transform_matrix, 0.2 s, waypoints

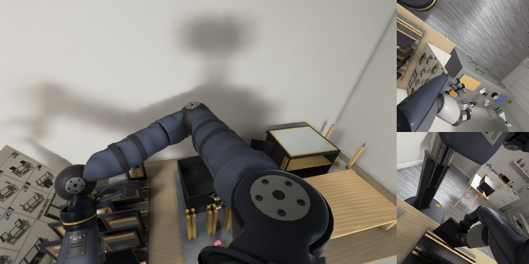R 353 -84 189, 0 0 -100, -66 75 0, 0, tips 15 39 125, 23 56 125, 6 54 126, -10 40 58, -21 40 53. L 660 197 415, 89 44 -14, 12 6 99, 36, tips 15 -21 124, 24 -73 125, 7 -72 125, -10 -40 66, -21 -39 59. Base. Head -60 36. Camera 95 -76 687, 41 -70 -59, -86 -51 0
right matrix: -0.751 -0.660 0.002 0.353 -0.660 0.751 0.002 -0.084 -0.003 0.000 -1.000 0.189; gripper: 0.000; thumb: 0.015 0.039 0.125; index: 0.023 0.056 0.125; middle: 0.006 0.054 0.126; ring: -0.010 0.040 0.058; little: -0.021 0.040 0.053
left matrix: -0.441 0.123 0.889 0.660 0.898 0.062 0.437 0.197 -0.002 0.990 -0.138 0.415; gripper: 0.036; thumb: 0.015 -0.021 0.124; index: 0.024 -0.073 0.125; middle: 0.007 -0.072 0.125; ring: -0.010 -0.040 0.066; little: -0.021 -0.039 0.059
base: 0.000 0.000 0.000
head: -1.039 0.629

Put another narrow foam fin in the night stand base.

right matrix: -0.751 -0.660 0.000 0.352 -0.660 0.751 0.001 -0.085 -0.001 0.001 -1.000 0.250; thumb: 0.015 0.049 0.122; index: 0.023 0.051 0.124; middle: 0.005 0.048 0.123; ring: -0.010 0.041 0.056; little: -0.021 0.040 0.052
left matrix: -0.441 0.123 0.889 0.660 0.898 0.062 0.436 0.197 -0.002 0.990 -0.138 0.415; little: -0.022 -0.039 0.058
